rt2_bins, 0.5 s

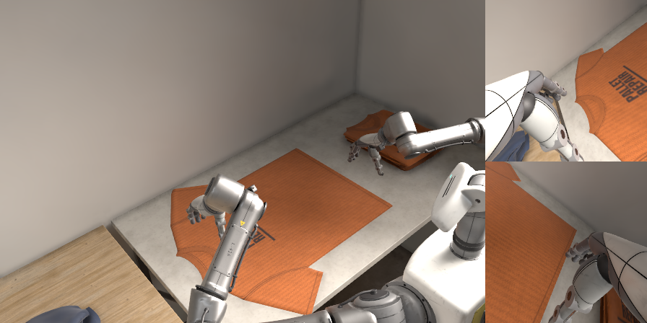R 578 -293 142, 0 0 -100, 100 0 0, 104, tips 9 -10 133, 25 112 135, 6 113 135, -11 113 131. L 585 335 255, 0 0 -100, -100 0 0, 104, tips 9 10 133, 25 -112 135, 6 -113 135, -11 -113 131. Base. Camera -274 799 1195, 66 -45 -60, -61 -79 -8

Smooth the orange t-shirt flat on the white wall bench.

0 128 128 120 128 128 128 32 129 135 128 128 121 128 128 120 128 128 120 128 127 125 111 128 128 128 33 129 120 129 128 136 129 128 136 128 128 136 128 128 128 128
